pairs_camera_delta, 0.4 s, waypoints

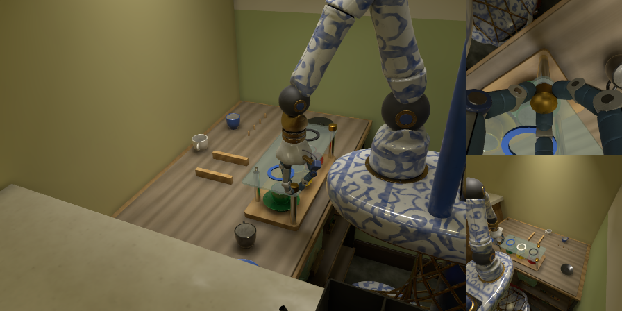R 162 82 1119, 7 85 53, -100 5 5, 20, tips 0 -18 146, 16 8 146, -16 9 146. Base. Camera 839, -7 -84 -53

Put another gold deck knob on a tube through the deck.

position x=+0 y=+1 z=+1 rotation rx=+4.0 ry=+47.4 rz=+29.7 grip=-15 thumb thumb_x=+0 thumb_y=+13 thumb_z=-6 index index_x=-19 index_y=-7 index_z=-9 middle middle_x=+20 middle_y=-9 middle_z=-11 | base forward=+0 left=+0 turn_left=+0.0
